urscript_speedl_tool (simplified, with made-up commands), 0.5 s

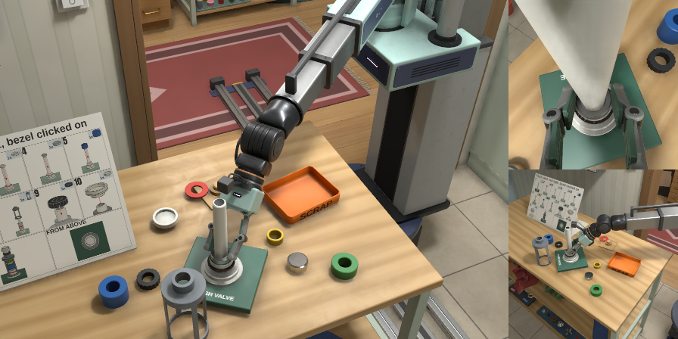R -56 936 825, -35 67 -65, -88 0 47, 40. Camera 1021, 1 66 75, 100 -1 0

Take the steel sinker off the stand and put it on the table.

speedl(in_tool([0.051, 0.000, -0.046, 0.00, 0.00, 0.00]), a=5)
rq_move(175)
